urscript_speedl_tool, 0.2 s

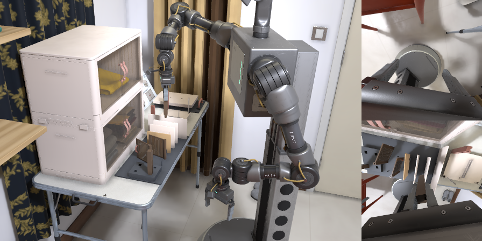R -68 722 1738, -1 100 0, -12 0 99, 19. L 174 1015 1216, 0 100 1, -70 -1 71, 110. Base. Camera 1006, 1 44 90, 100 -2 0

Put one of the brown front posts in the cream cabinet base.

speedl(in_tool([-0.073, 0.125, 0.017, 0.01, 0.01, -1.09]), a=5) # right
rq_move(254) # right
speedl(in_tool([0.000, 0.000, 0.000, 0.00, 0.00, 0.00]), a=5) # left
rq_move(0) # left
set_base([0.000, 0.000, 0.00])
